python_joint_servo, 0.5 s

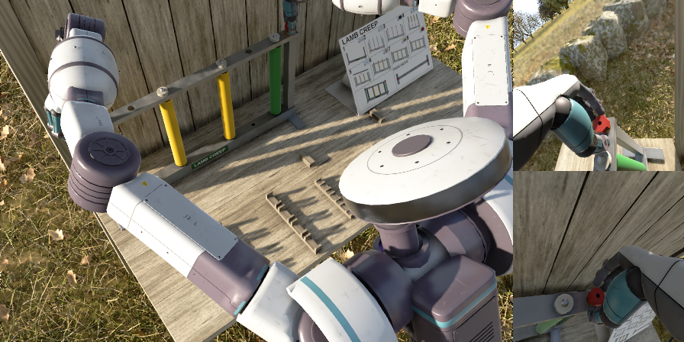R joints 146 45 -118 84 74 -73 75, 895 -365 405, 0 0 -100, 82 -57 0, 41, tips 22 27 153, 33 88 154, 9 88 155. L joints 138 24 -118 51 90 -113 132, 896 353 408, 0 -1 -100, 42 -91 0, 40, tips 21 -27 153, 34 -88 154, 9 -88 154. Torso joints 424. Base. Camera -99 435 1326, 51 -33 -80, -58 -82 -4
right.servo_j([2.552, 0.789, -2.066, 1.470, 1.296, -1.270, 1.317])
right.gripper.move(0.041)
right.move_thumb(0.022, 0.027, 0.153)
right.move_index(0.033, 0.088, 0.154)
right.move_middle(0.009, 0.088, 0.155)
left.servo_j([2.407, 0.419, -2.051, 0.896, 1.565, -1.977, 2.308])
left.gripper.move(0.040)
left.move_thumb(0.021, -0.027, 0.153)
left.move_index(0.034, -0.088, 0.154)
left.move_middle(0.009, -0.088, 0.154)
torso.move(0.424)
base.move(0.000, 0.000, 0.000)

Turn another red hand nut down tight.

right.servo_j([2.548, 0.787, -2.065, 1.459, 1.297, -1.266, 1.310])
right.gripper.move(0.033)
right.move_thumb(0.022, 0.028, 0.153)
right.move_index(0.033, 0.082, 0.154)
right.move_middle(0.009, 0.081, 0.155)
left.servo_j([2.407, 0.418, -2.052, 0.895, 1.565, -1.977, 2.307])
left.gripper.move(0.041)
left.move_middle(0.009, -0.087, 0.154)
